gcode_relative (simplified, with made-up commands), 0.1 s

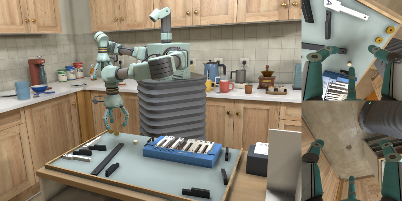R 375 -253 277, 0 0 -100, 0 100 0, 142, tips 0 -82 147, 71 41 147, -71 41 147. L 418 288 109, -1 -1 -100, 11 -99 1, 79, tips 0 54 147, 39 -23 147, -37 -21 146. Base. Camera 618 1488 505, -30 -93 -23, -95 32 -4

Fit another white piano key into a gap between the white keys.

T2 G91 G1 X12.4 Y-6.2 Z0.1 A-0.1 B0.1 C5.2 S59.6
T2 M100 (thumb) 0.0 -2.4 0.0
T2 M100 (index) -3.8 1.7 0.0
T2 M100 (middle) 2.9 1.7 0.0
